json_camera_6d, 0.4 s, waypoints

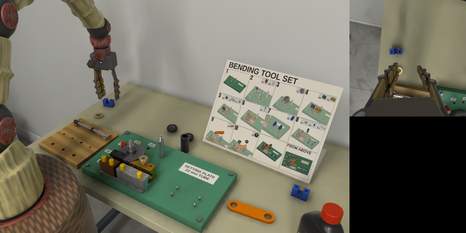R -270 -93 1345, 3 84 54, 94 15 -29, 58. Base. Camera 754, -3 -83 -55
{"arm": {"position": [-0.270, -0.093, 1.345], "rotation": [0.329, -0.517, 0.790, 0.944, 0.155, -0.292], "gripper": 0.058}, "base": [0.000, 0.000, 0.000]}

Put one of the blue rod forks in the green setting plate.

{"arm": {"position": [-0.291, -0.103, 1.408], "rotation": [0.328, -0.524, 0.786, 0.944, 0.159, -0.289], "gripper": 0.058}, "base": [0.000, 0.000, 0.000]}
